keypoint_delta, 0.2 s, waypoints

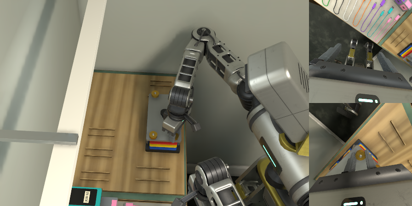R 119 1184 853, 0 100 0, -55 0 -83, 27. L 164 1028 488, 0 100 0, -31 0 95, 110. Base. Camera 2103, 3 76 65, 100 -4 0

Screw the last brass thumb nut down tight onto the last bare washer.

R500500500492500473509500531 L500500500 B500500500
